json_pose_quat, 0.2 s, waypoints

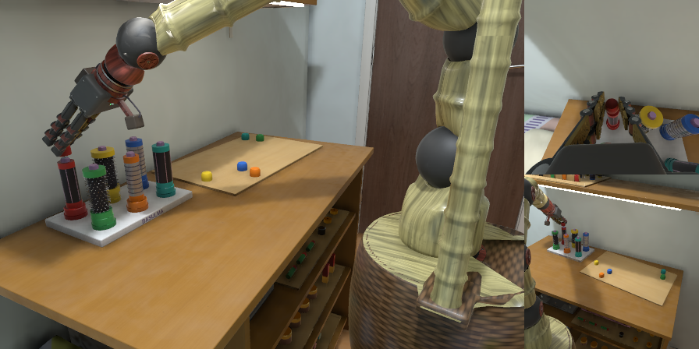R 661 437 189, 72 23 -65, 31 -95 1, 28. Camera -101 790 390, 57 -74 -36, -80 -60 -1
{"arm": {"position": [0.661, 0.437, 0.189], "rotation": [0.063, -0.896, -0.145, -0.415], "gripper": 0.028}}

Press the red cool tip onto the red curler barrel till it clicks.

{"arm": {"position": [0.661, 0.436, 0.189], "rotation": [0.063, -0.897, -0.142, -0.413], "gripper": 0.016}}
